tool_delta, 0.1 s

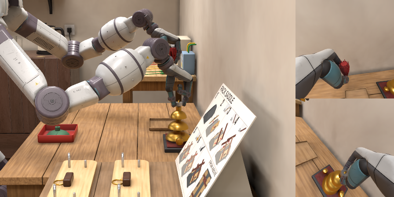R 125 408 1778, -1 100 1, 92 1 39, 10, tips 22 37 153, 23 81 155, 9 55 79. L 113 285 2113, 9 91 -40, -98 1 -21, 0, tips 22 -44 152, 24 -74 154, 9 -56 78. Base. Camera 590, 0 22 98, 100 0 0

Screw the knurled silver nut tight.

R501501498499499556490t501512497i502488497m500500500 L500500500500500500499t503480493i503519493m500500500 B500500500
